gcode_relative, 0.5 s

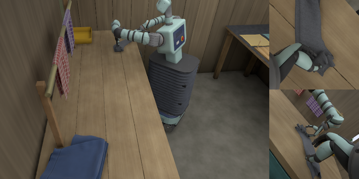R 473 -34 863, 23 36 -91, 50 76 42, 40, tips 13 13 104, 18 66 105, 4 66 105. L 526 156 842, -58 57 -58, -40 42 81, 28, tips 13 -19 104, 18 -60 105, 4 -60 105. Base. Camera -612 1652 1893, 40 -64 -66, -83 -55 4

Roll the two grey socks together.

T1 G91 G1 X0.0 Y0.0 Z0.0 A0.0 B0.0 C0.0 S40.7
T2 G91 G1 X11.2 Y-11.3 Z15.0 A-10.8 B-10.5 C1.0 S28.7
